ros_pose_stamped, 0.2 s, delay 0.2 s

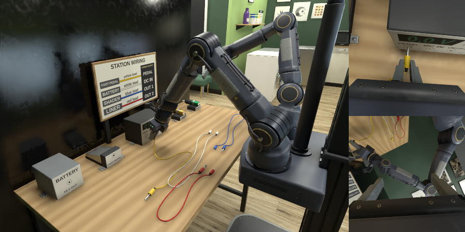R 396 -72 1167, -16 94 -31, -93 -4 36, 110. L 591 188 874, 46 0 -89, 1 -100 0, 12. Base. Camera -54 914 1398, 53 -75 -39, -82 -57 -1
right_pose: {position: {x: 0.3960, y: -0.0716, z: 1.1666}, orientation: {x: -0.506, y: 0.631, z: 0.515, w: 0.285}}
right_gripper: {position: 0.1100}
left_pose: {position: {x: 0.5910, y: 0.1876, z: 0.8741}, orientation: {x: -0.972, y: -0.006, z: -0.236, w: 0.001}}
left_gripper: {position: 0.0123}
base: {forward: 0.0000, left: 0.0000, turn_left: 0.000}

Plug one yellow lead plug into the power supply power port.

right_pose: {position: {x: 0.3961, y: -0.0716, z: 1.1666}, orientation: {x: -0.506, y: 0.631, z: 0.514, w: 0.285}}
left_pose: {position: {x: 0.5940, y: 0.1877, z: 0.8761}, orientation: {x: -0.972, y: -0.006, z: -0.236, w: 0.001}}
left_gripper: {position: 0.0003}
